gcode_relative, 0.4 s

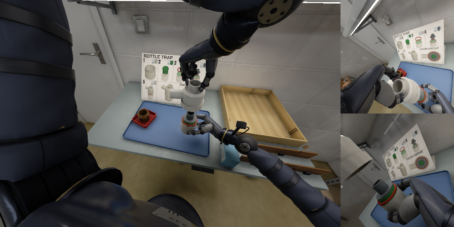R 434 103 122, -41 88 -24, 90 43 0, 61, tips 15 8 125, 24 83 125, 6 84 125, -10 42 56, -22 42 50. L 428 108 338, 0 0 -100, -42 -91 0, 34, tips 14 -23 124, 24 -72 125, 6 -72 125, -10 -43 56, -22 -42 51. Camera 121 36 534, 60 31 -74, 46 -89 0

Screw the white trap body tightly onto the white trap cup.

T1 G91 G1 X0.0 Y0.0 Z0.0 A0.0 B0.0 C0.0 S45.9
T2 G91 G1 X1.4 Y-2.9 Z-56.2 A-0.2 B0.1 C2.2 S18.6
